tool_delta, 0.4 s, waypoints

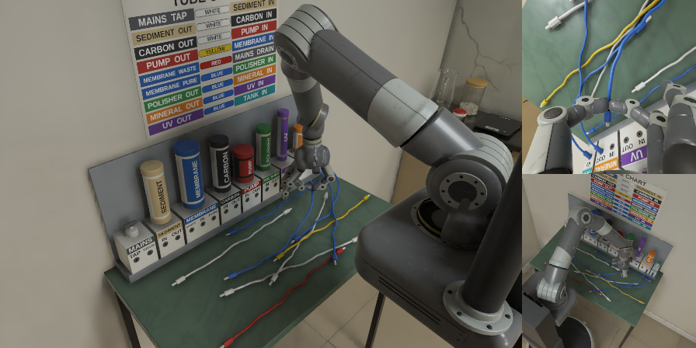R 169 740 1040, 7 100 2, -100 7 1, 0, tips 0 -12 159, 30 94 176, 0 9 160, -30 94 176. Base. Camera 1715, 0 55 84, 100 0 0

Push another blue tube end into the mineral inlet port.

R430470507506491442500t500517488i500500500m500476483r500500500 B500500500
